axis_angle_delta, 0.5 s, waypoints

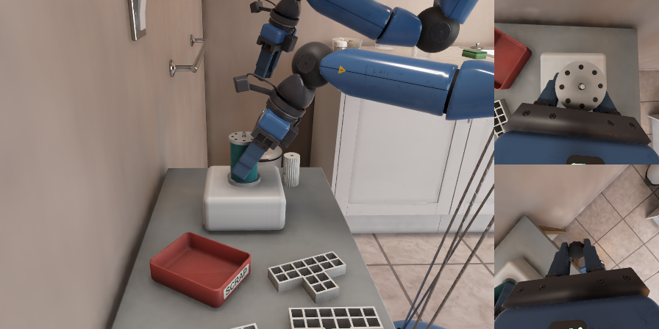R 580 -198 215, 34 -10 -93, -28 -96 0, 28. L 541 127 109, 53 6 -85, 11 -99 -1, 55. Base. Camera 353 809 428, 23 -88 -41, -97 -26 1

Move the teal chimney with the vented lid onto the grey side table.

right position: 0.0 0.0 0.1; gripper: 0.0
left position: -0.6 -0.2 10.7; rotation: -0.02 -0.02 -1.00 0.5; gripper: 5.3
base: 0.0 0.0 0.0
